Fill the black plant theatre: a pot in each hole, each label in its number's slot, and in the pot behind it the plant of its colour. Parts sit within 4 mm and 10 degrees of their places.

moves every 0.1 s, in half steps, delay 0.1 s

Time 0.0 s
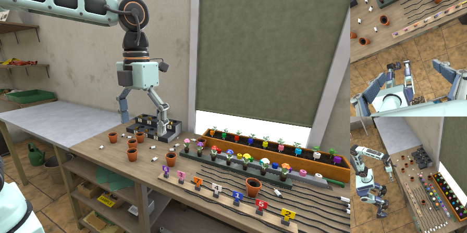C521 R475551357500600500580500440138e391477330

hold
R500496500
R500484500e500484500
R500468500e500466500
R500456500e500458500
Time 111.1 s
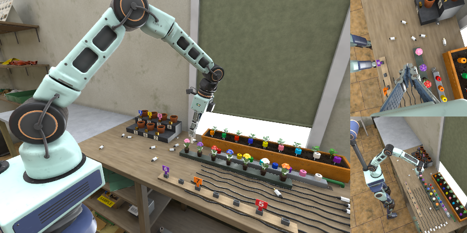C521 R518585426477596515549498587002e467474378

R467490599503500500500
R465490601
R465490601
R467492596501500499500e483518548
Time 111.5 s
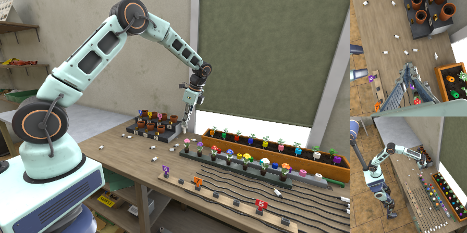C521 R510583451477596516549498587002e464477389

R465492598504500499500
R467490599
R468490598
R467492599
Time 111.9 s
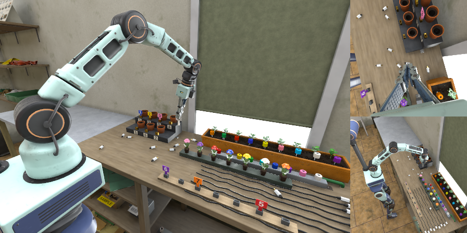C521 R503581473478596517549496587002e462483400

R465492601
R467496599
R470502596504502499500
R472516588
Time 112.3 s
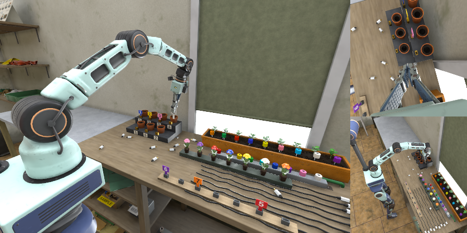C521 R496580492478596517549496587002e460492410

R475528574
R485536547
R495534520
R501520504
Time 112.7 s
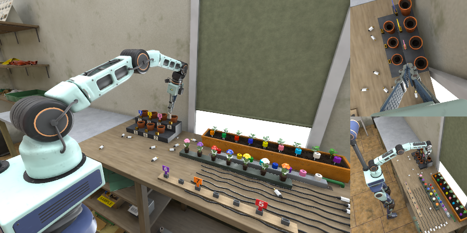C521 R492586506479596518550495587002e459507419

R500510500
R500504500
hold
hold
hold
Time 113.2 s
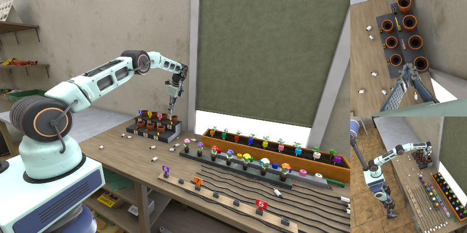C521 R492588506479596519550494587002e459508420

R499508499
R497516497
R499520499
R500522500
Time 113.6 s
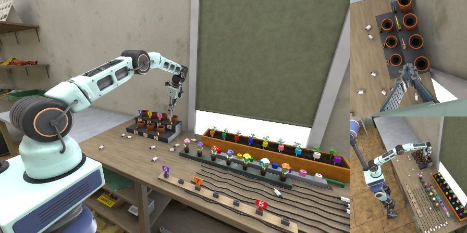C521 R491590505479596519550494587002e459508419

R500522500
R500518500
R500512500
R500508500
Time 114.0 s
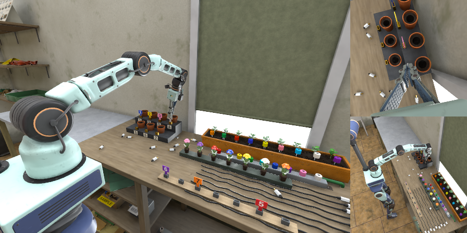C521 R491595505478596519550494587002e460509420

hold
hold
hold
R500500500499500499510
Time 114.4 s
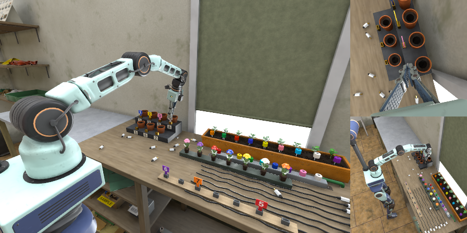C521 R491595505478596519550494587002e460510420

hold
hold
R500500500
R500494500
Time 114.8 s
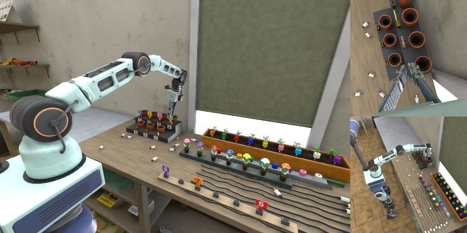C521 R491595505479596518550495587016e460510420

R500482500
R504470490
R513466473
R526472447
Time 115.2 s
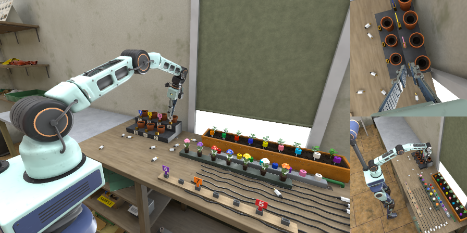C521 R493590503479596518550494587016e460505418

R539484423
R546496411497500500500
R549504405e512454456
R550508403497498497500
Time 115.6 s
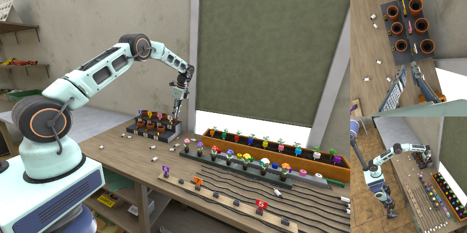C521 R502588484479596517550495587016e463493408

R549506402497500497500
R549506402496500499500
R549508402496500499500
R549508405
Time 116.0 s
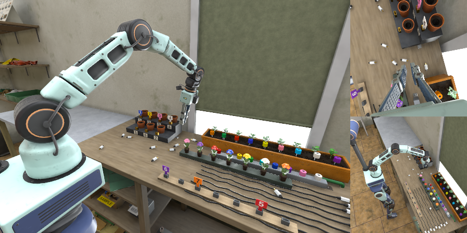C521 R512590465481597516549496587016e466487400

R552508402497500497500
R550508401
R547506406496500499500
R549508405494500497500
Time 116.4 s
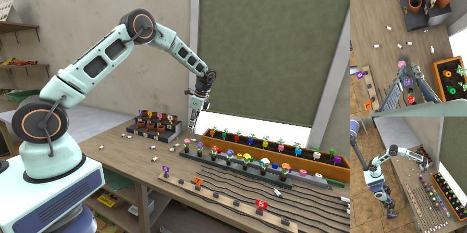C521 R524591441482597514550496587016e471482388

R549508405
R549506405497500497500e517500469
R550508403
R549508405497500497500
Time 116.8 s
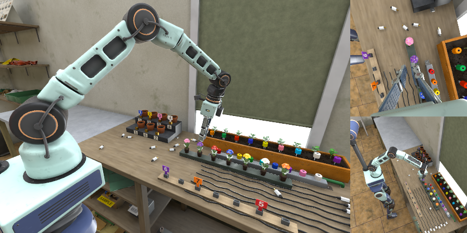C521 R533593422484598512549497587016e474481382

R550508403
R549508405496500499500
R549508405496500499500
R549508405497500497500
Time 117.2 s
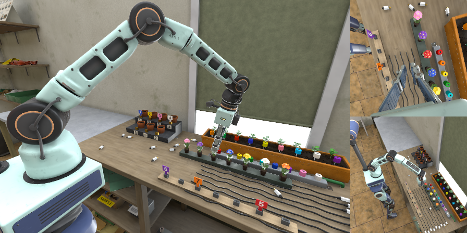C521 R545595398485598510549499587016e480484371

R547508403497500497500
R550506401497500497500
R550508403497500497500
R549508405497500497500
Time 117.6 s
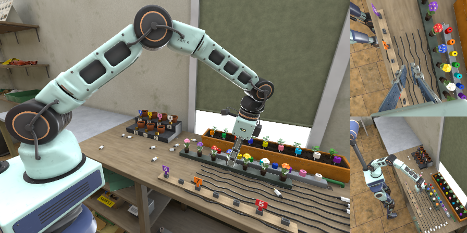C521 R556596376487599509549499587016e486489362

R549508405497500497500e527532467
R549512405
R545518415
R533524435499500499500
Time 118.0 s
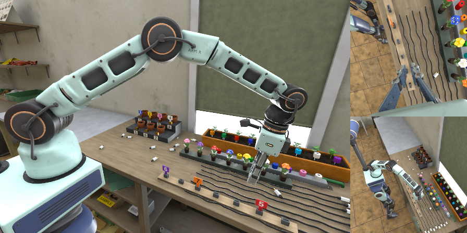C521 R565598358487599507549500587016e491495356

R521530459
R508528483
R503516497
R500506500
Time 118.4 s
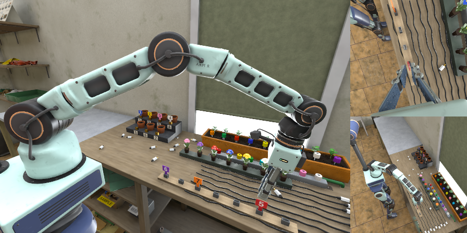C521 R569604350487599507549500587016e495502351

R500502500
hold
hold
R501512501
R503526500
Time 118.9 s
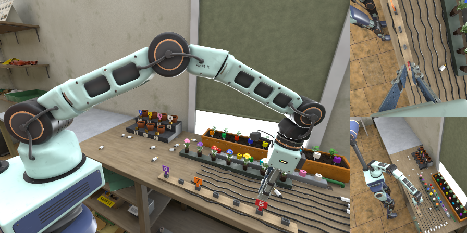C521 R569605350488599507549500587016e495503351

R501532499
R501530499
R500522500
R500510500
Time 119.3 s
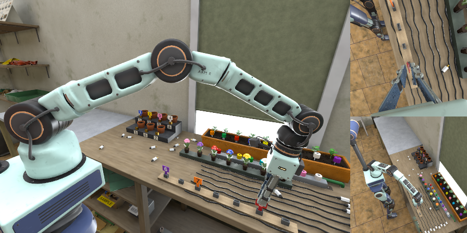C521 R569612350488599507549500587016e497507351

hold
hold
R500500500500500500484
hold
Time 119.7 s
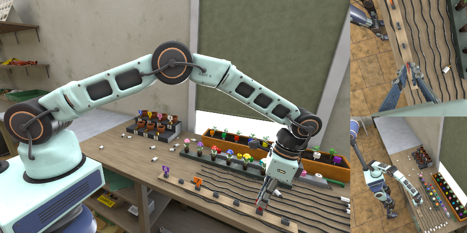C521 R569612350488599507549500587015e497507351

hold
hold
hold
hold
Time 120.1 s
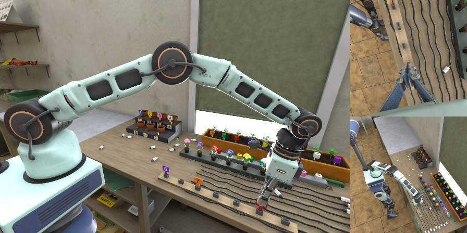C521 R569612350488599507549500587002e497507351

R500498500
R500488500
R500476500
R497462503
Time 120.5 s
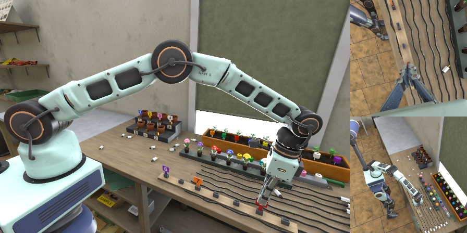C521 R569610350488599507549500587002e497505351

R490452510
R472458531
R454468553
R440480573
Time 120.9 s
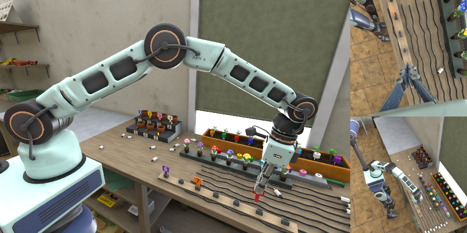C521 R563601356488599507549500587002e491495354

R433488580e459442544
R431496578e459450544
R430498580501500501500e459456539
R430496583
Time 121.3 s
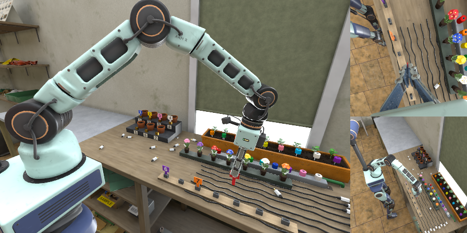C521 R548599374489599507549500587002e482483363

R430496583
R431496581
R431496578
R430496580503500500500
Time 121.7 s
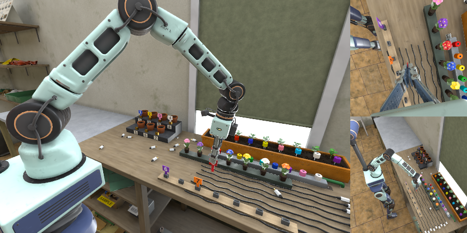C521 R533598392488599507549499587002e473475370

R430498583
R431498581
R430498580
R429496581
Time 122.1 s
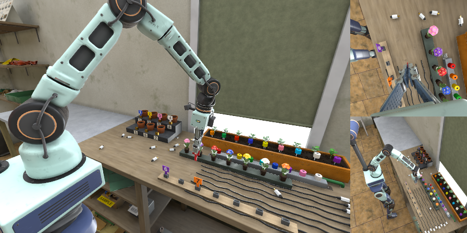C521 R518598410489599508549498587002e465471376

R429496581e461488534
R431496581501500499500e462490536
R431496581e465492533
R431496581e468496530
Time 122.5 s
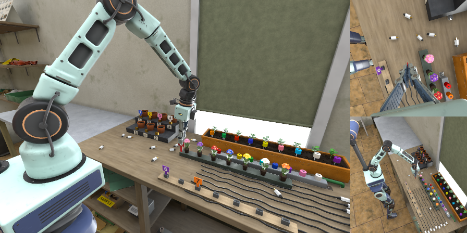C521 R502597429490599509549498587002e456468384

R431498578501500501500e471500530
R429498581e469500531
R431496581e471502533
R431498581503500500500e471504533
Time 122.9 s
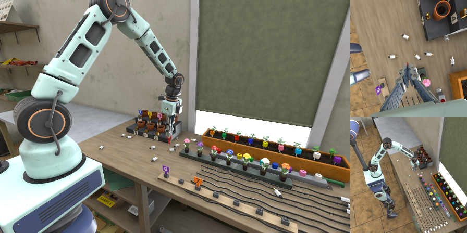C521 R489596444490599509549497587002e451468389

R430498580
R430496580
R433496580
R431496581
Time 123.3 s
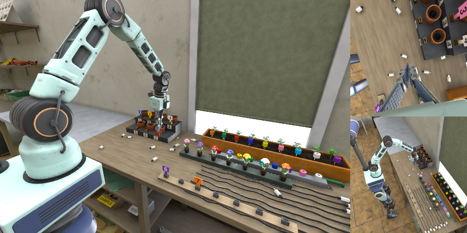C521 R472596464490599510549497587002e443471399

R429498581503500500500
R431498578
R431496581
R431496581
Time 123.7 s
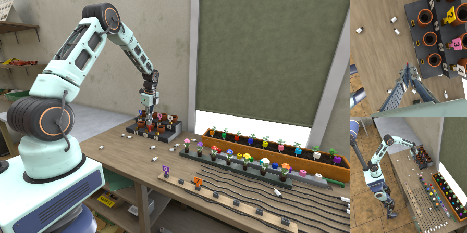C521 R457595482490599511549496587002e436475408

R430498580e462530544
R430498583
R431500581
R436506574503500500500
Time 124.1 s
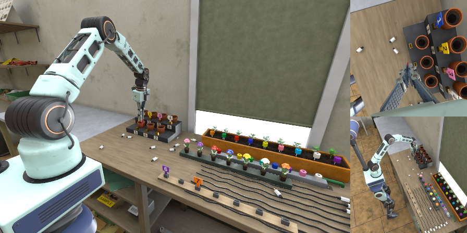C521 R441595500490599510549496587002e428483418

R445512564
R464520543
R482526521
R494520509
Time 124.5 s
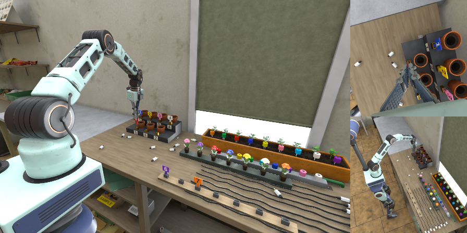C521 R433599510490599511549495587002e425491424

R499510501
R501504499
hold
hold
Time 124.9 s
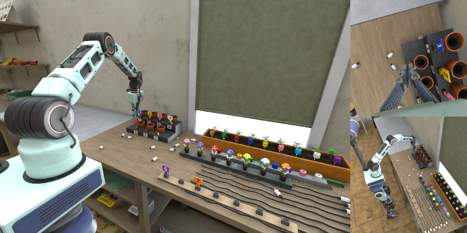C521 R433600511490599512549495587002e425492425

hold
R500508500
R500516500
R500522500
R500522500
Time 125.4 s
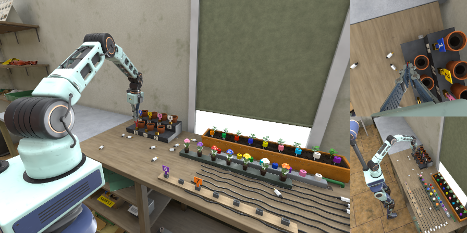C521 R433603511490599511549495587002e425493426

R499520499
R500518500
R500512500
R500508500
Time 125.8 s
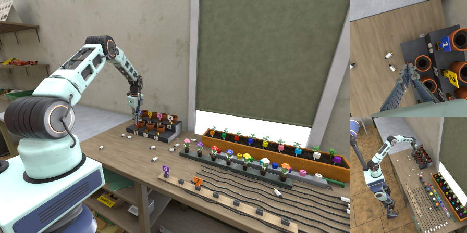C521 R432607511490599512549495587002e425495426

hold
hold
R500500500
hold
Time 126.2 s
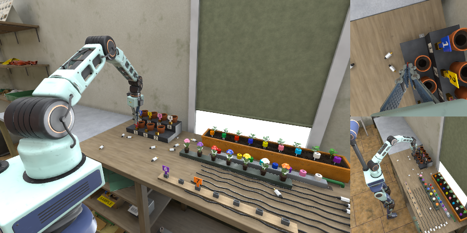C521 R432607511490599512549495587002e425495426

hold
hold
R500502500500500500510
hold
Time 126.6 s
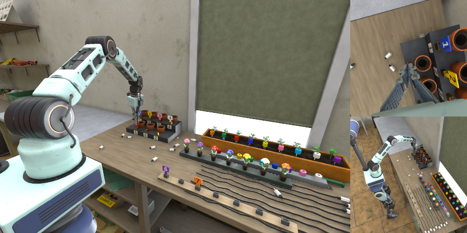C521 R432607511490599512549495587004e425495426

hold
hold
R500494500
R500484500
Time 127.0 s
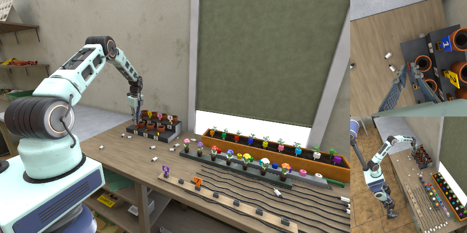C521 R432607511490599512549495587016e425495426

R504476493
R514468474
R525466452
R536476426500500503500
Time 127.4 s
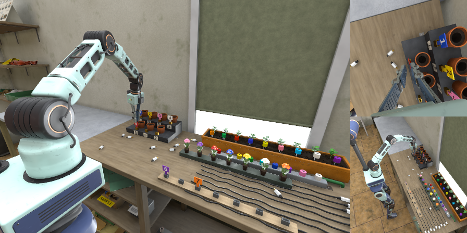C521 R435601507490599512549494587016e426491424

R544488406
R550494401499500504500
R549498402499500504500
R550500401499500504500
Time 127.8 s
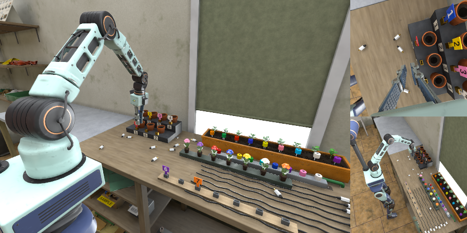C521 R446599484488598512550495587016e434475409

R547500401499498504500
R550500401499498504500
R549500402499500504500
R550500401499500504500e522474449
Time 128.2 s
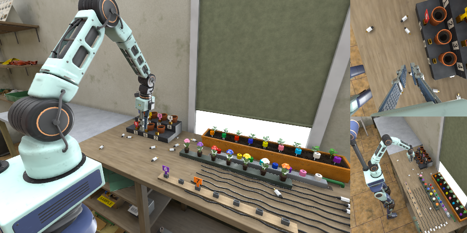C521 R455598465485598513549496587016e439469399

R550500401499500504500e521478450
R550500401499500504500e522482449
R547500403499500504500e522484452
R549500402500500503500e521486453
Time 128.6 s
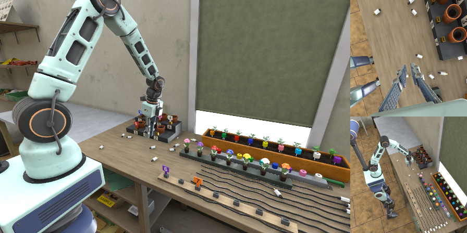C521 R466598443482597513550498587016e445464387

R550500401500500503500e521490453
R549500402499500504500e521494456
R550500401499500504500e521496459
R550500401499498504500e521498462
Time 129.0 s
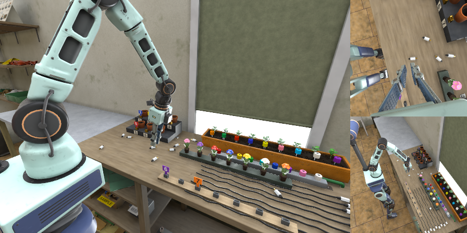C521 R478598418479597514550499587016e450461374

R547504403499498504500e522502466
R547510409500500503500
R538518425
R524526453
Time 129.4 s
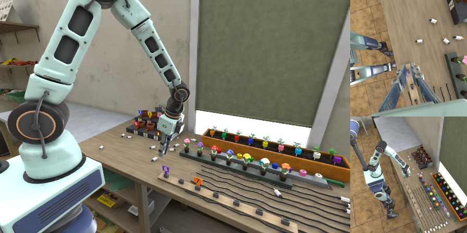C521 R487600400476596514549499587016e455462368

R511526477
R504518493
R500508500
R499504501
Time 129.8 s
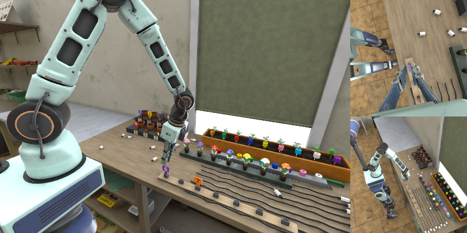C521 R489604395476596514549500587016e459464366

hold
hold
R501512501
R503526503
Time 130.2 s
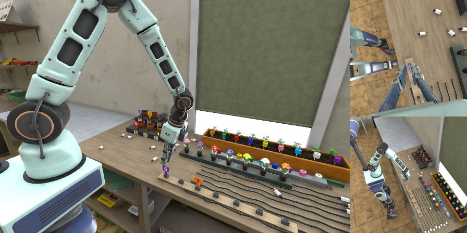C521 R489605395476596514549500587016e460465367

R501534504
R499532501
R500520500
R500510500
